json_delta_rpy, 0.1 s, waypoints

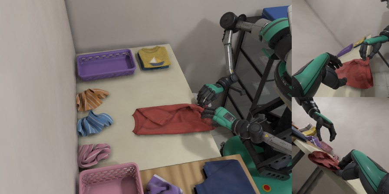R 458 -99 786, 70 38 -61, 53 30 79, 1, tips 15 37 125, 20 53 126, 4 52 126, -13 47 122, -28 49 109. L 488 48 854, 34 -50 -80, -43 67 -60, 39, tips 15 -21 125, 21 -74 125, 4 -75 125, -13 -75 122, -28 -78 110. Base. Camera 921 792 1772, -14 -71 -69, -98 19 0

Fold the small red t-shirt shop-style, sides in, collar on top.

{"right": {"position": {"x": 0.7, "y": -0.4, "z": 0.9}, "rotation": {"roll": 0.0, "pitch": 0.0, "yaw": -0.1}, "grip": 0.00, "thumb": {"thumb_x": 2.3, "thumb_y": 22.5, "thumb_z": -8.5}, "index": {"index_x": -0.1, "index_y": -12.3, "index_z": -4.9}, "middle": {"middle_x": 0.7, "middle_y": -7.5, "middle_z": -3.6}, "ring": {"ring_x": 0.0, "ring_y": -0.1, "ring_z": 0.0}, "little": {"little_x": 0.1, "little_y": 0.0, "little_z": 0.0}}, "left": {"position": {"x": 15.1, "y": -21.3, "z": 9.0}, "rotation": {"roll": 3.2, "pitch": 1.6, "yaw": -7.0}, "grip": 0.39, "thumb": {"thumb_x": -1.0, "thumb_y": 0.0, "thumb_z": 0.0}, "index": {"index_x": 0.0, "index_y": 0.5, "index_z": 0.0}, "middle": {"middle_x": 0.0, "middle_y": 1.2, "middle_z": 0.0}, "ring": {"ring_x": 0.0, "ring_y": 0.2, "ring_z": 0.0}, "little": {"little_x": 0.0, "little_y": 0.0, "little_z": -1.0}}, "base": {"forward": 0.5, "left": 0.1, "turn_left": 0.0}}
